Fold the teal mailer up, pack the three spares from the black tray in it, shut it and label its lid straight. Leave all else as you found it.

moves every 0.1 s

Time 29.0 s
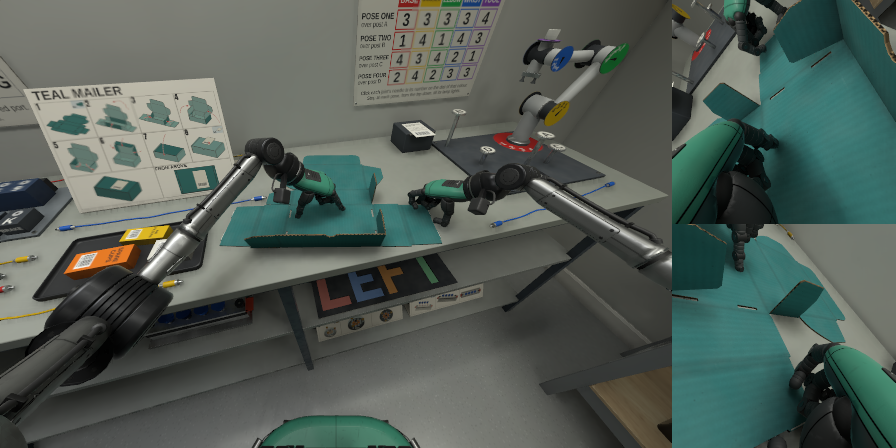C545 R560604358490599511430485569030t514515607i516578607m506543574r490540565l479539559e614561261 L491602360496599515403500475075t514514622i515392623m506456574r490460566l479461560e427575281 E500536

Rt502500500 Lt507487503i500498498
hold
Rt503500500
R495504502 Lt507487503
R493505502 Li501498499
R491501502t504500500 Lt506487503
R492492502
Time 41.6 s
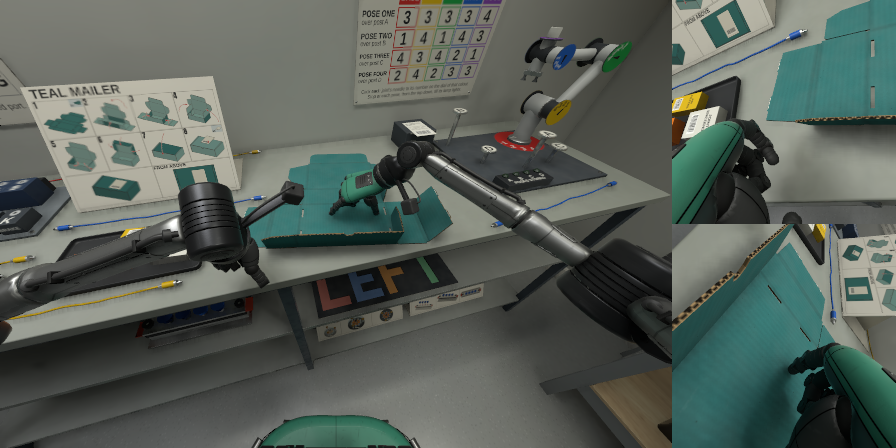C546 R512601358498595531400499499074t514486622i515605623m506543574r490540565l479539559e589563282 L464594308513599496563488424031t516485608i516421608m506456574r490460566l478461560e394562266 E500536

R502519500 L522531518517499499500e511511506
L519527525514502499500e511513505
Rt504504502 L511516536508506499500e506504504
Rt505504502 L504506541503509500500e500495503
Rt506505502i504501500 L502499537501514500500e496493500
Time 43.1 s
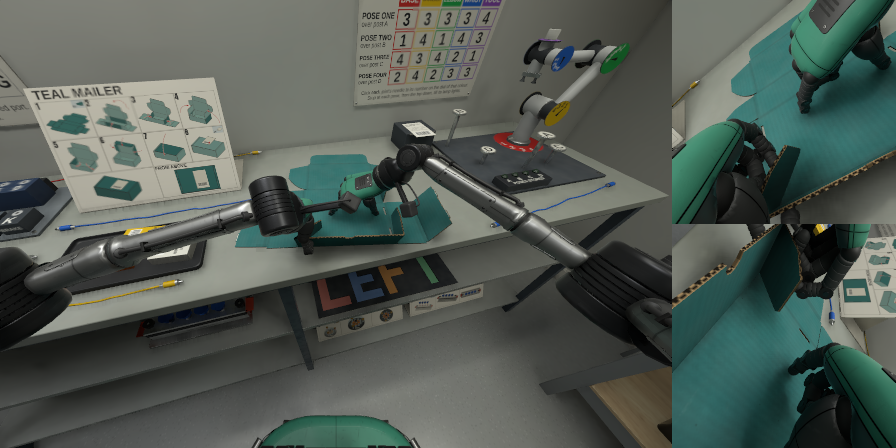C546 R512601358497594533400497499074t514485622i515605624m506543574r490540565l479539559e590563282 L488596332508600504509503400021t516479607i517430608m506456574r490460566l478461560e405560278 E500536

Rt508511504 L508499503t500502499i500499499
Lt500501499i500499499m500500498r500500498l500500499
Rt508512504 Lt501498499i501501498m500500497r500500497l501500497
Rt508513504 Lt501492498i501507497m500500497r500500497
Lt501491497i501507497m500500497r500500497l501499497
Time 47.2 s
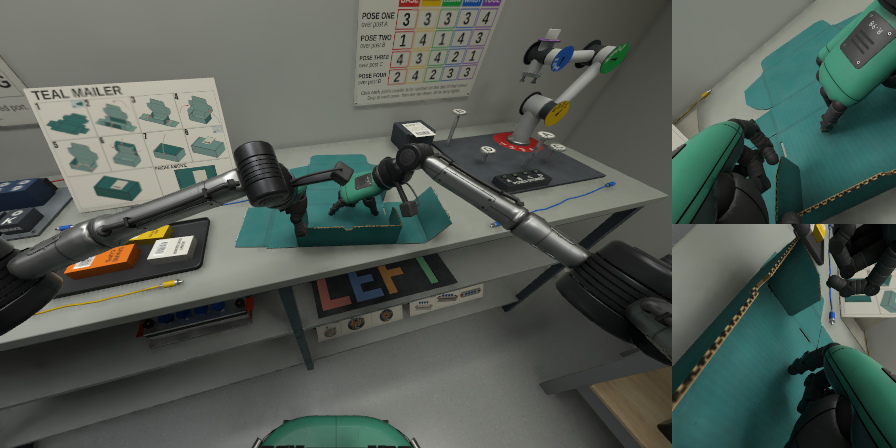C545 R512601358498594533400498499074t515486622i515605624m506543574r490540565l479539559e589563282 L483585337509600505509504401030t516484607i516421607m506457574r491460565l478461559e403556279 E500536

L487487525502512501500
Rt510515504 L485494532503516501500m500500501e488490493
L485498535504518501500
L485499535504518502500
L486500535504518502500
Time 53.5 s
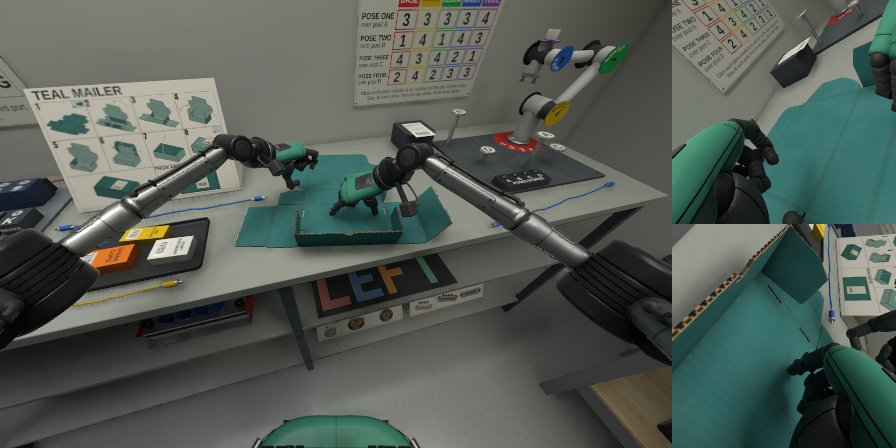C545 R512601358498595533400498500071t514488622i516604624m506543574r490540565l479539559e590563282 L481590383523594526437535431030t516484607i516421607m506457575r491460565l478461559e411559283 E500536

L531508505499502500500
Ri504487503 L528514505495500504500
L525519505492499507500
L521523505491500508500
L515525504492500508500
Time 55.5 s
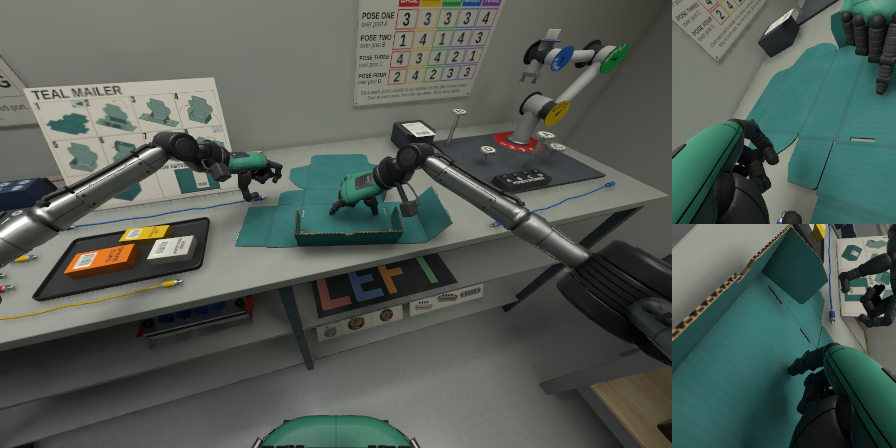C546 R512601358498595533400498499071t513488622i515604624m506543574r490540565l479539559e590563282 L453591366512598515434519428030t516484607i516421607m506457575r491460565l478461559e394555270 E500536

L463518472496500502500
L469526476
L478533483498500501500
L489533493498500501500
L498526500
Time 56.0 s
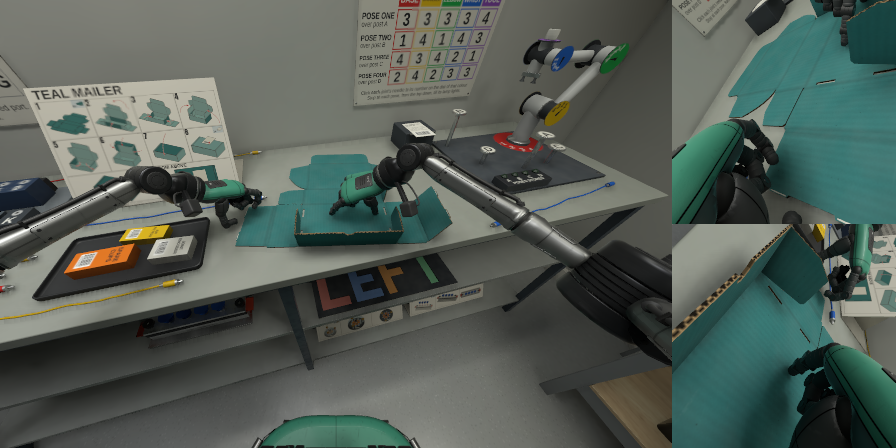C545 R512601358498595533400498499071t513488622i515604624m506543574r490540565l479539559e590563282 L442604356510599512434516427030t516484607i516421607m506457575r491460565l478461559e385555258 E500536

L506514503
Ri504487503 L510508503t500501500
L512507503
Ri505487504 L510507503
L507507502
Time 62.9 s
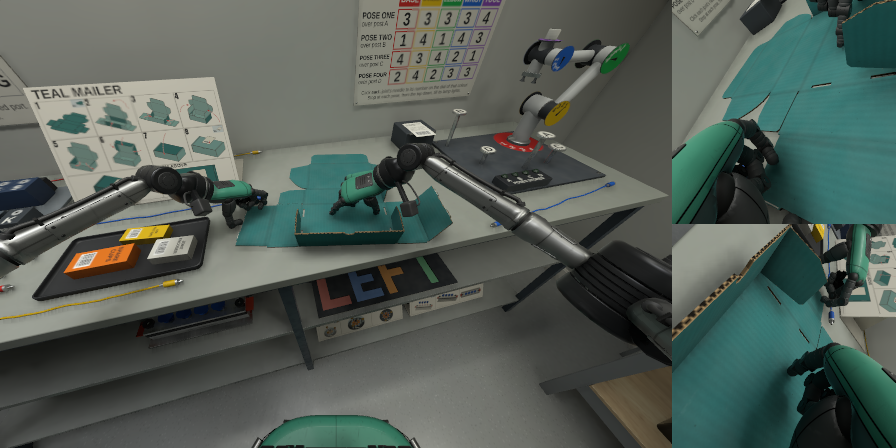C546 R512600358498594533400498499072t514486621i515603624m506543574r490540565l479539559e590563282 L445602357509599511433514427032t516487608i516421607m506457575r491460565l478461559e387555260 E500536

Rt505506501 L519477531500494499500
L528489541500492499500t503496498
L529496545500491500500t500498499
L525501542500492500500t497500500
L521514535501493500500
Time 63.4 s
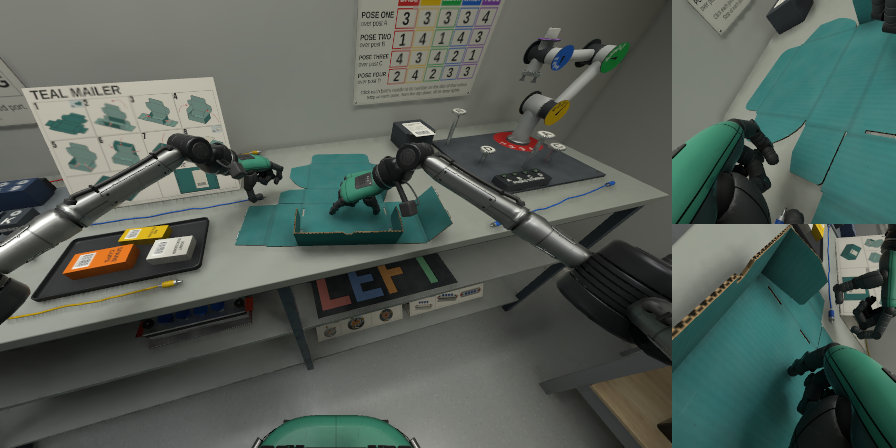C546 R512600358498595533400498500072t514486621i515603624m506543574r490540565l479539559e590563282 L456596374509599512443515419030t518484607i516421607m506457575r491460565l478461559e399556275 E500536

L515524525501495500500
L507527514
Rt505506502 L504522506
L506512503
L510505503e504498503
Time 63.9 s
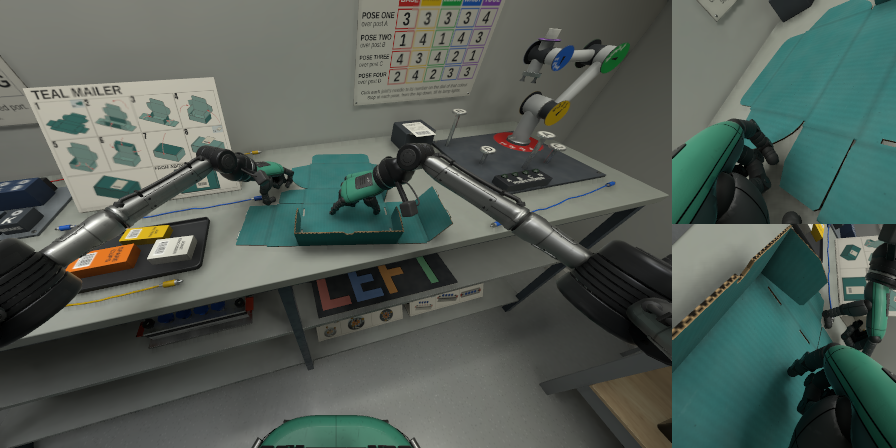C546 R512600358498594533400498500073t514485621i515603624m506543574r490540565l479539559e590563282 L461604380509599513446516417030t515484607i516421607m506457575r491460565l478461559e407560280 E500536

Rt505507502 L512505503
L511505503
hold
Ri506489503
Lt505499499
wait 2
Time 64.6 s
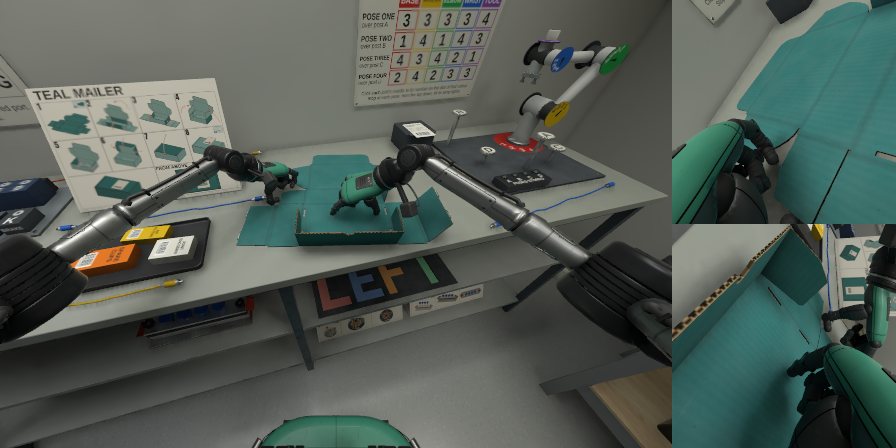C545 R512601359498594533400498500073t514485621i515602625m506543574r490540565l479539559e590563282 L463605381508599513446515417031t513485607i516421607m506457575r491460565l478461559e408559281 E500536

Rt505506501 Lt506499499
hold
Lt507499499
hold
Lt507499499
Lt507499499
Rt505507502
Lt508499499
hold
L507505502
hold
hold
Lt508499499
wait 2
Ri506489503
Ri507489503 Lt509499499
hold
L510505502
L512505502
L513499502
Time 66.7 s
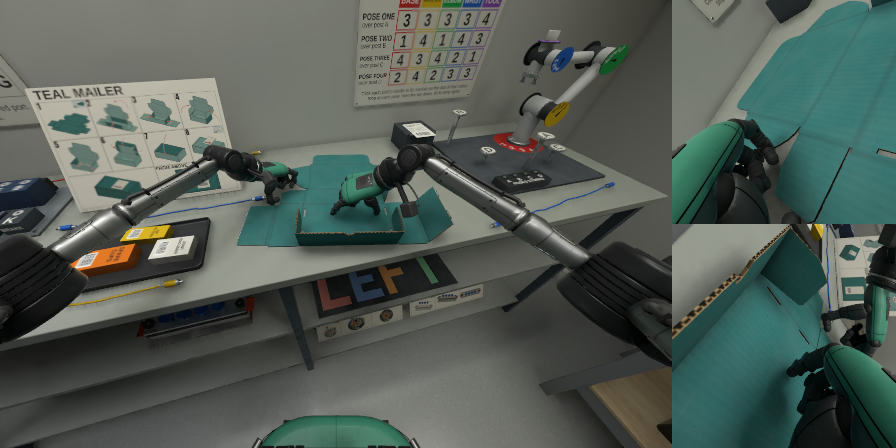C545 R512601359497594533400497500073t514485621i515602625m506543574r490540565l479539559e590564282 L463605381508599513446515417030t515485607i516421607m506457575r491460565l478461559e408559281 E500536

L513491503500499499500
L515483503501499498500t509499498
L516479503503499498500
Ri506491502 L517480502504501496500
L520482503505504495500
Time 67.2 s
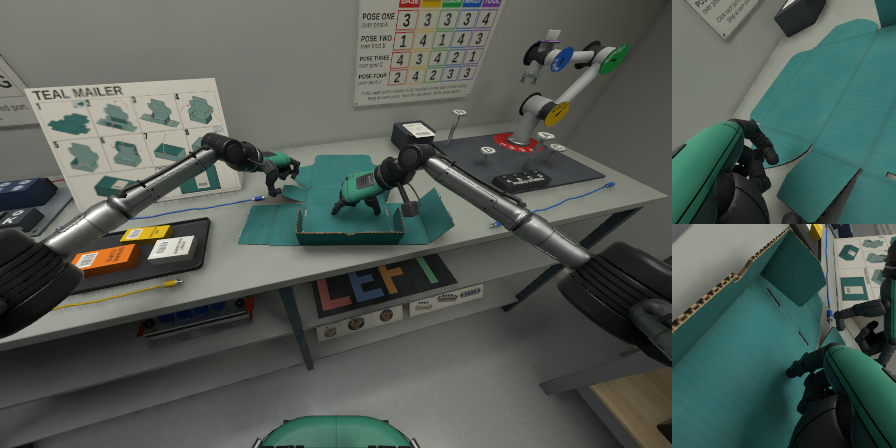C545 R513601359497594533400497500072t515485621i516600625m506543574r490540565l479539559e590564282 L466596382510598517446520418030t515484607i516421607m506457575r491460565l478461559e408557281 E500536

L523485503506505495500
Rt504507501 L526488504507506494500
L528498505506507494500t504500499
L530507506505509495500t502502500
Ri506490503 L532514507504507497500t499503500
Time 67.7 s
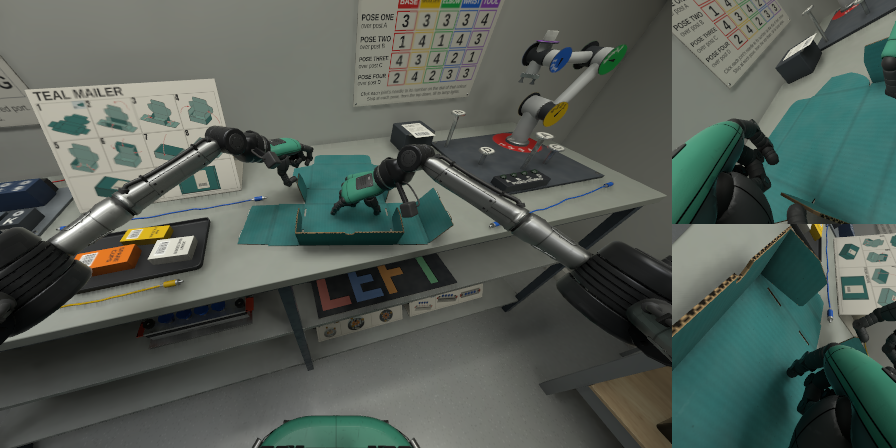C545 R512601359498594533400497500072t514486621i515602625m506543574r490540565l479539559e590564283 L478587383522594525438534429027t523481606i516421607m506457575r491460565l478461559e410558283 E500536

Rt505506502 L532519507502503499500t497504501e517505508
L531513507499501501500t497503500
L527514505495500505500t498503500
Rt504507502 L523520504492500507500t498502500
L519524504491500508500t497501499
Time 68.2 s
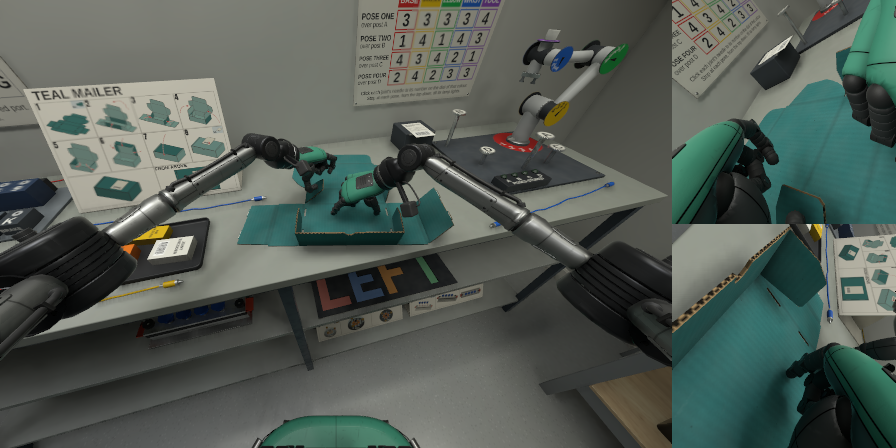C545 R512601359497594533400497500072t515485621i516600625m506543574r490540565l479539559e590563282 L493595384518596519435527429031t519485607i516421607m506457575r491460565l478461559e422558288 E500536

L514525504492500508500
L509524504494499506500t498500499
L504517503496499504500t498501499
hold
Rt504506501 L492495502502500498500
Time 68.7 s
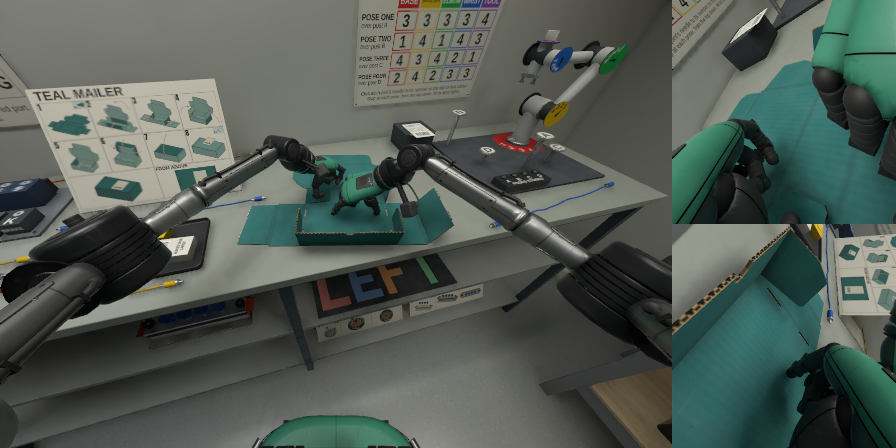C545 R512601359497594533400497500072t515485621i515601625m506543574r490540565l479539559e590564283 L497603384509599510433514427030t515484607i516421607m506457575r491460565l478461559e431557292 E500536

L481477502506500494500
L468466501509500491500
Ri505491502 L459469499508500492500t501500500e456499483
L453478497503500497500e462495484
L452483494497501502500e470490488
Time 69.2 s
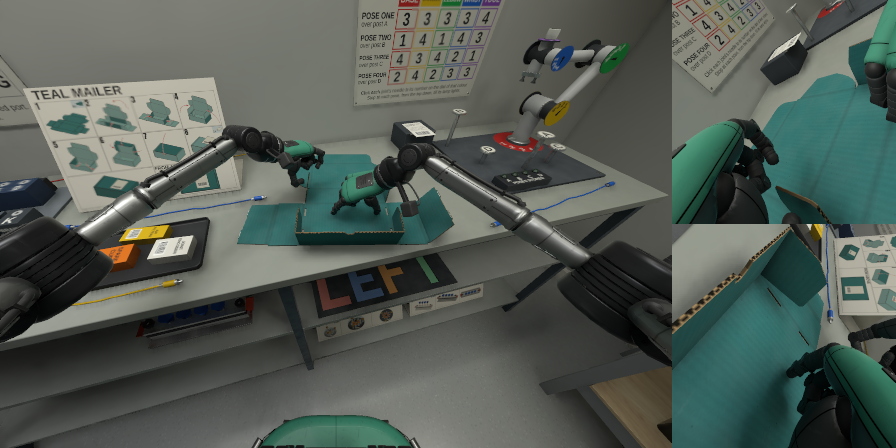C546 R512600359497594533400497500072t514485621i515601625m506543574r490540565l479539559e590563282 L481588383518596521435528429031t515485607i516421607m506457575r491460565l478461559e413556285 E500536

L455493486495501503500e471492485
L457505477495500503500
L458512471496500503500
L460514470496500502500
L460515470496500502500
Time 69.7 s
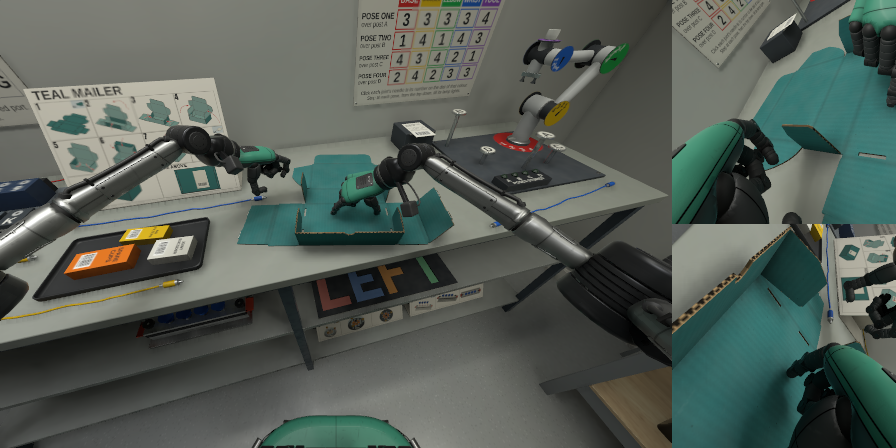C545 R512600359497594533400497500072t515485621i515601625m506543574r490540565l479539559e590563282 L458589370513598516434521428031t516485607i516421607m506457575r491460565l478461559e396555273 E500536

L460515469496500502500
L465521473497501502500
L472530478497501501500
L482533488
Rt504507502 L492530496
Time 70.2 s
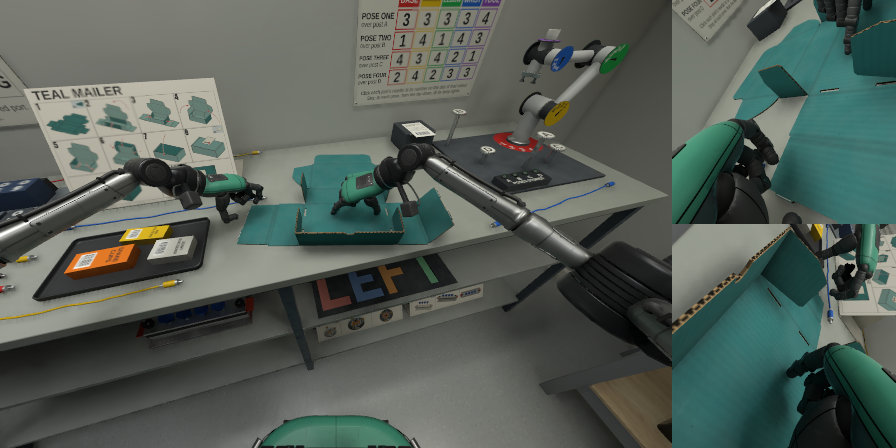C545 R512600359497594533400497500072t515485621i515601625m506543574r490540565l479539559e590563282 L443600356511599512433516427031t516485607i516421607m506457575r491460565l478461559e385555259 E500536

L501521501
L507511503
L510506503
L512506503t501500500
L509506503
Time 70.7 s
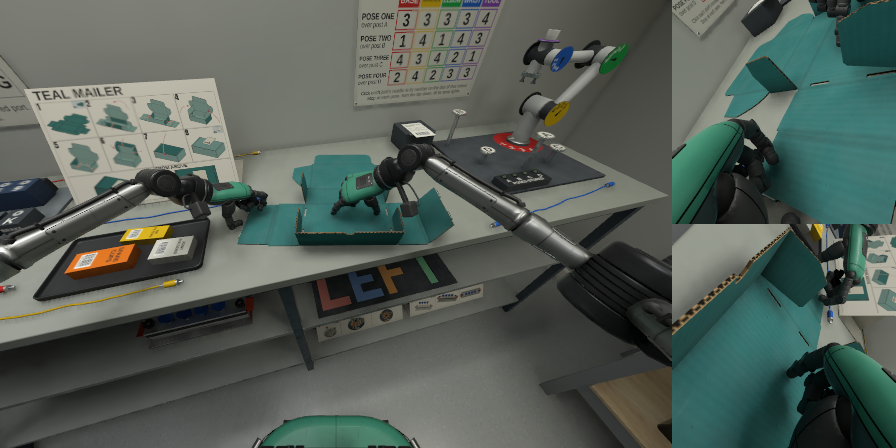C545 R512601359497594533400497500072t514485621i515601625m506543574r490540565l479539559e590563282 L445604356511599512433516427030t515484607i516421607m506457575r491460565l478461559e387557260 E500536

L505506502t502500500e500498502
hold
Rt504506501
Lt504500500
hold
Ri506491503
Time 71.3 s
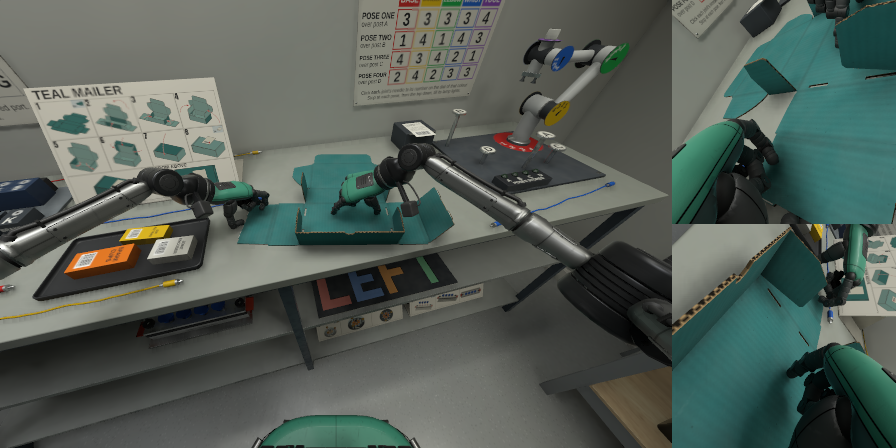C545 R512600359497594533400497500072t514485621i515601625m506543574r490540565l479539559e590563282 L446604356510599512433515427031t514485607i516421607m506457575r491460565l478461559e387556260 E500536

Lt505499500
Rt504507502
hold
Lt505499500
Ri507493502
hold
Ri507494502 Lt506499499
Ri507494501
Ri507495501
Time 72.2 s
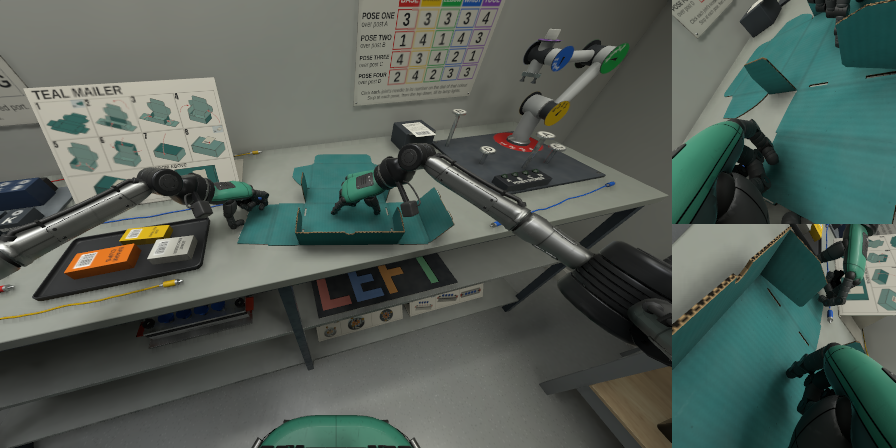C545 R512600359497594533400497500072t514485621i515601625m506543574r490540565l479539559e590563282 L446604356510599512433515428030t515484607i516421607m506457575r491460565l478461559e387556260 E500536

hold
hold
Ri506493502 Lt506500500
Ri506492503
Ri506491503
Ri506490503
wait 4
Lt506500499
hold
Ri506491502
hold
hold
hold
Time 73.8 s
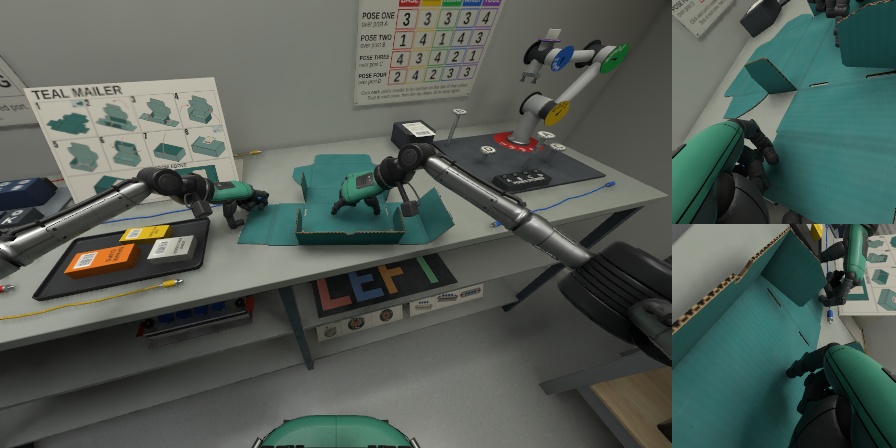C545 R512600359497594533400497500072t514485621i515601625m506543574r490540565l479539559e590563282 L445604356510599512433515428030t516484607i516421607m506457575r491460565l478461559e387556260 E500536

L509505502
L512504502
L512497501
L512489501
L513481502501499498500
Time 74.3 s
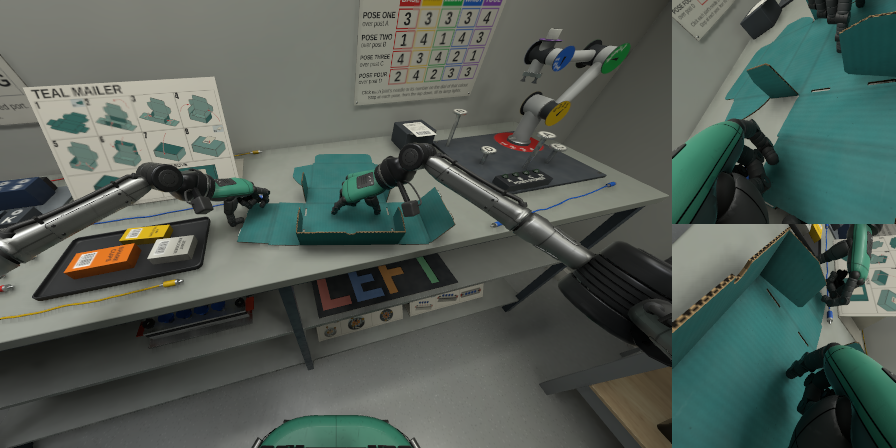C546 R513600358497594533400497500071t514485621i515600625m506543574r490540565l479539559e591563282 L447601356510599512433515428032t514487608i516421607m506457575r491460565l478461559e387555260 E500536

Rt504506501 L515479501503500497500t508497498
L518479501504502495500
L521481501504504494500
L525484501505505493500t508497498
L527488501506506492500t507497498
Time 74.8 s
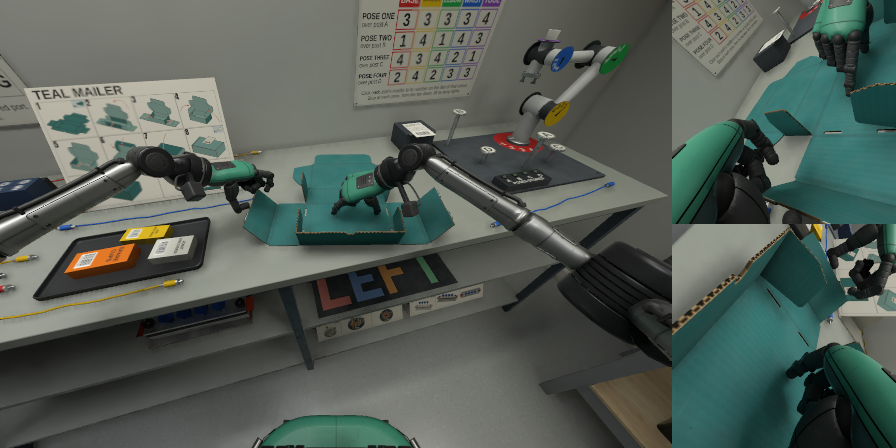C545 R512600359497594533400497500071t514485621i515600625m506543574r490540565l479539559e590564282 L454588356520596519430527434028t518482606i516421607m506457575r491460565l478461559e386554260 E500536

L529498501506508492500t505499499
L530506502506509493500
L530510502504507494500t501503500
L529511503503503495500t501505501
L528509504t500505501
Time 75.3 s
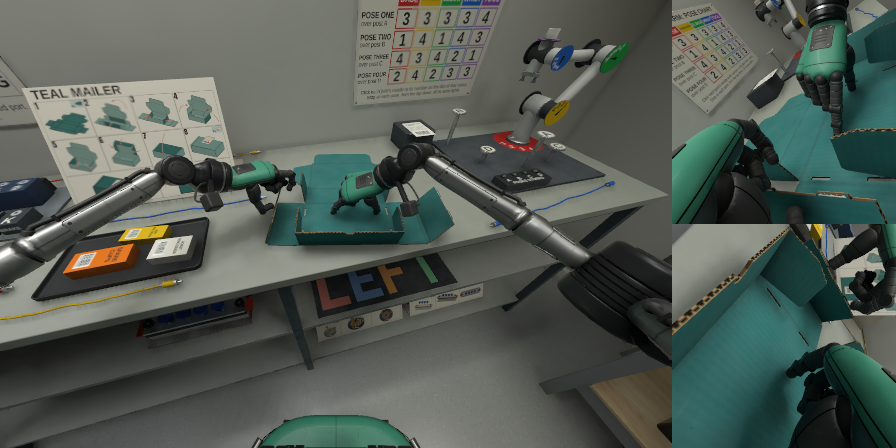C546 R512600358497594533400497500071t514486621i515600625m506543574r490540565l479539559e590563282 L469589356532592524427540445029t521483606i516421607m506457575r491460565l478461559e390559263 E500536

L521508503t499504500e507502508
L494503502497500504500t498503500
Rt505506502 L466494502494500508500t496498500i500503500
L457485504494501511500t497495499i500505500
L466483506496504512500t497500500
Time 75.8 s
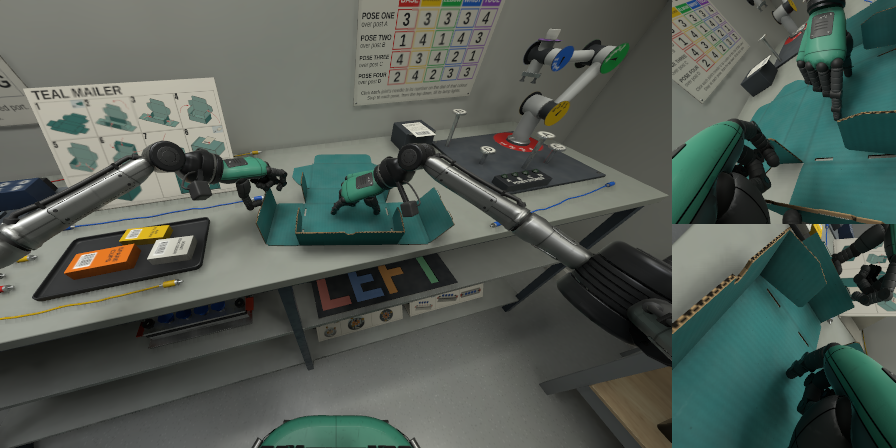C545 R512600359497594533400497500071t514485621i515600625m506543574r490540565l479539559e590563282 L460586356521596518422528443026t517482607i516425607m506457575r491460566l478461559e389556264 E500536

L488487510500508514500t499501500i501505500
L507494513503511514500i501505500
L519499515506512514500t500496499i500501499m500500499
L522500516507513513500t500498499i500501500
Rt504506501 L522501515507513513500t501495500i500501501
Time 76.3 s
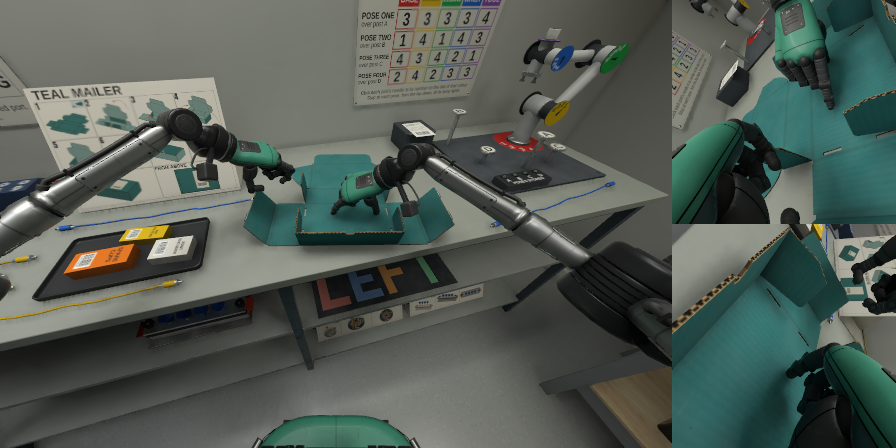C546 R512600358497594533400497500071t514486622i515600625m506543574r490540565l479539559e590563282 L464583362502597524408511463023t516481606i517429607m506457574r491460566l478461559e396553273 E500536

L521501515507513513500t501496500
L521501515507513513500i500501500
L521501515507513513500t500497500e522491519
L521501515507513513500t500498500i500504499e522490518
L521501514507513513500t500494498i501507497m500500497r500499498l501500498
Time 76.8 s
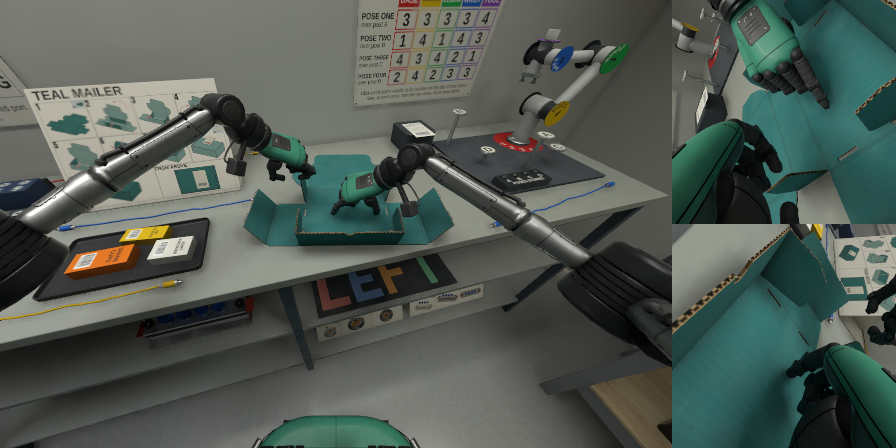C545 R512600359497594533400497500071t514486621i515600625m506543574r490540565l479539559e590563282 L474582369487592538401492486016t517476606i517433607m506457574r491460565l478461559e407549284 E500536

L521502514507513513500t500500499i500501500m500499500r500500501l501500500
L520502514506512512500t500501500i499496501
L513502510504508507500m500500502
hold
hold
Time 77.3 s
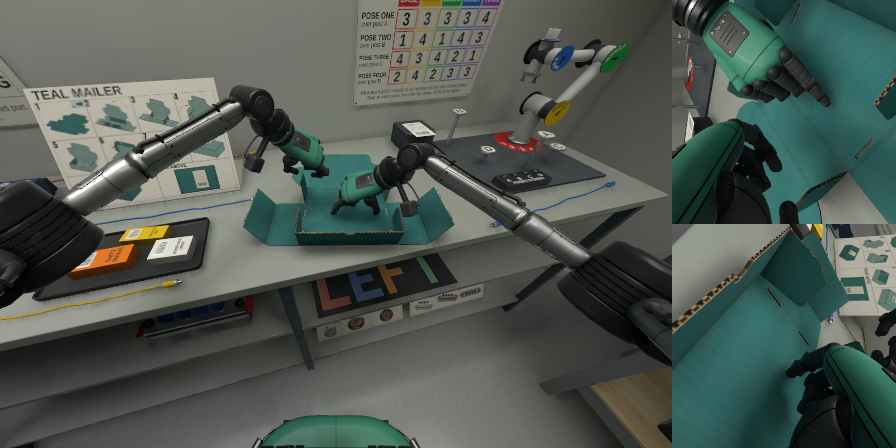C546 R512600358497594533400497500071t514486621i515600625m506543574r490540565l479539559e590563282 L480582373481586547402479499017t517476606i517430607m506457574r491460566l479461559e416547289 E500536

L499502502500500500500
hold
hold
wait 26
L495517510499499500500t501497500i501504500
L491530517t501496500i501505500
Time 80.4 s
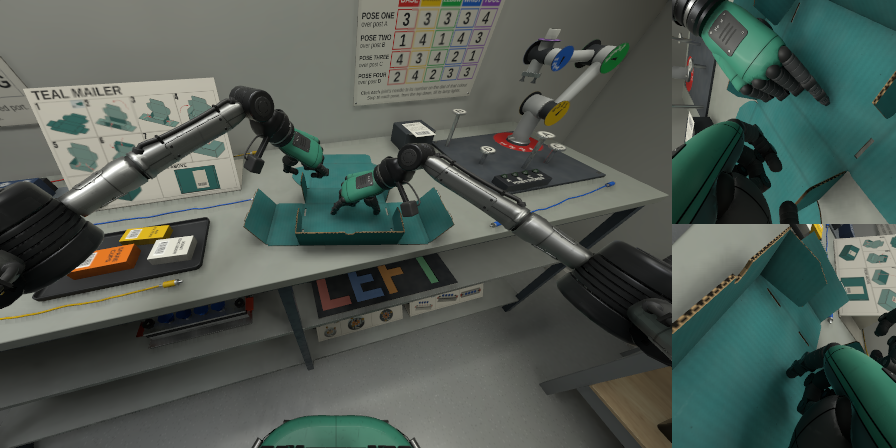C545 R512600359497594533400497500071t514486621i515601625m506543574r490540565l479539559e590563282 L480584374480586547402479498016t517475606i517431608m506457574r491460566l479461559e416547289 E500536

L491532518t501496500i501505500
L495522514t500497500i500505500
L497513509
Lt500498500
Lt500498500
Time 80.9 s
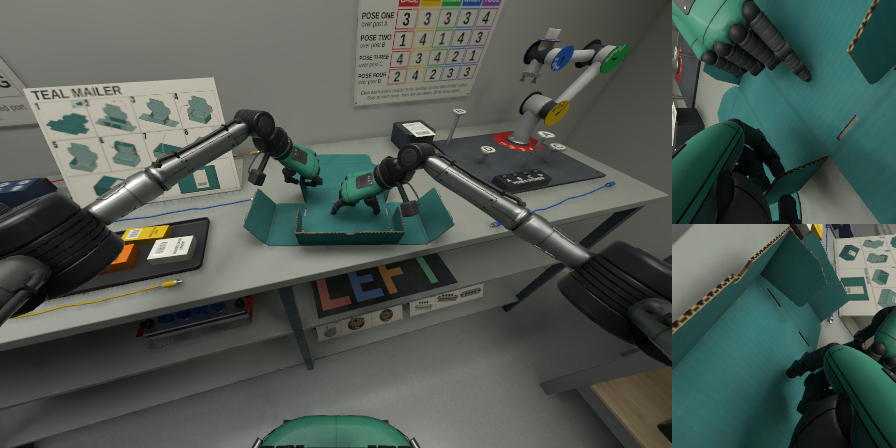C546 R512600358497594533400497500071t514486621i515601625m506543574r490540565l479539559e590563282 L477593379480586546402479498008t517470606i518438608m506457574r491460566l479461559e420551290 E500536

Lt500497500i500504500
Lt500496500i500505500
Lt500496500
Lt500497500i500505500
Lt500498500i500505500
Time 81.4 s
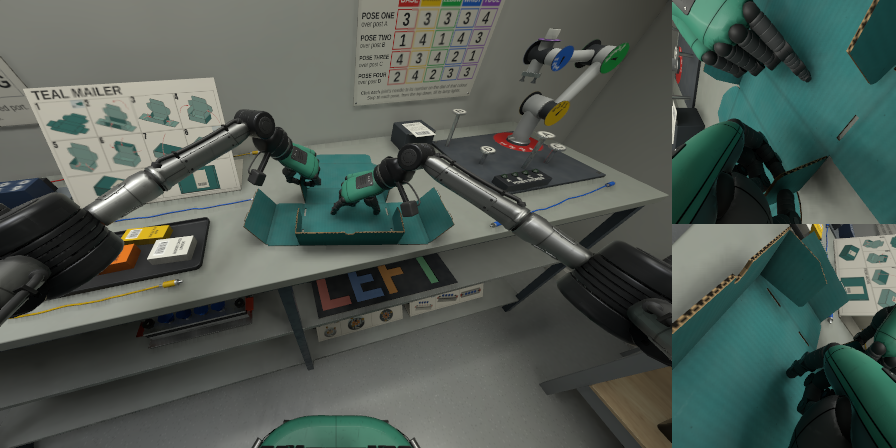C546 R512600358497594533400497500071t514486621i515601625m506543574r490540565l479539559e590563282 L477593379480586546402479498000t517465606i518443608m506457574r491460566l479461559e419551290 E500536

Lt500498500i501505500
Ri505491502 Lt500497500i500504499
Lt501498499i501503498r499500499
Lt501491494i502509493m500500498r499500498l500500498
Ri505491503 Lt502485490i503515489m500500497r500500497
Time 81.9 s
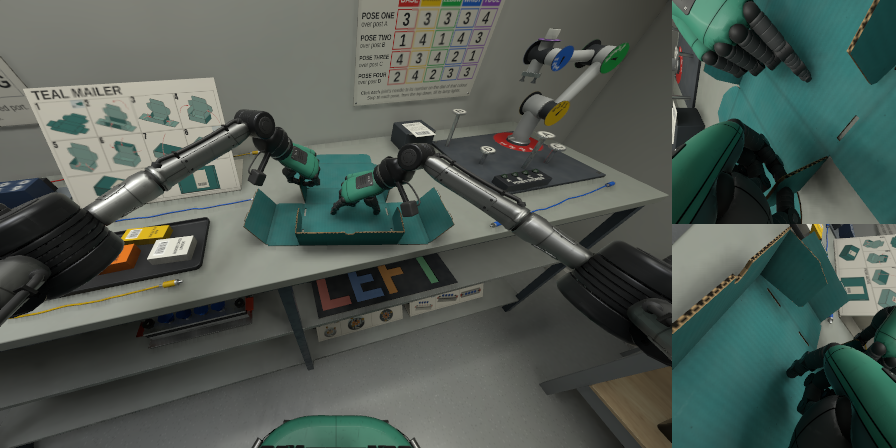C546 R512600358497594533400497500071t514486621i515601625m506543574r490540565l479539559e590563282 L477593379480586546402479498000t518463606i519446608m506457573r490460565l479460558e419551289 E500536

L501502501t502484490i504516489m500500497r500500497l500500497
L504500492i504517488m500500497r500500497
L507499481500500500500m500500497r500500497l501500498
Ri505491502 L506503473502500500500m500500497r500500497l501499498e477502489
Ri505492502 L503509470503501500500i503515489m500500497r500500497l500499498
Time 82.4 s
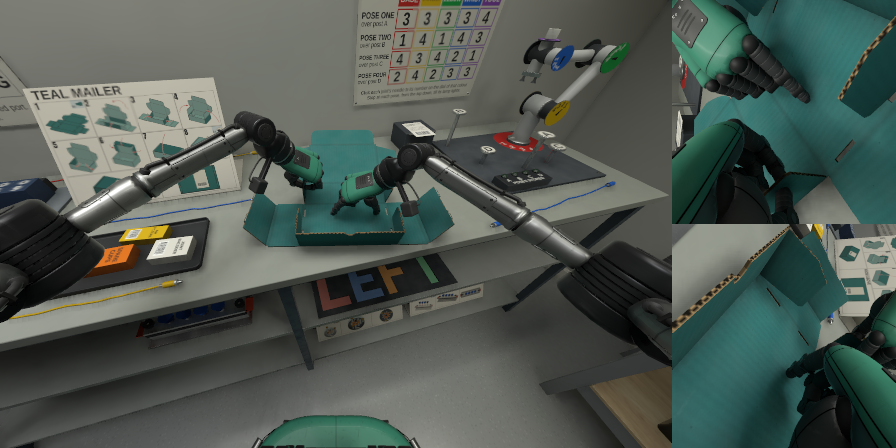C546 R512600358497594533400497499071t514486621i516600625m506543574r490540565l479539559e590563282 L480592371481585549402480497000t516463606i519449607m506456568r490460560l479460554e414551287 E500536

L501516469503501501500
L500523471504501501500t504483489i503514490m500500497r500499497l500500498
L500529477504502501500
L500532483503502500500i503513491m500500498r500499499l500499498
L500526490i503512491r499498500
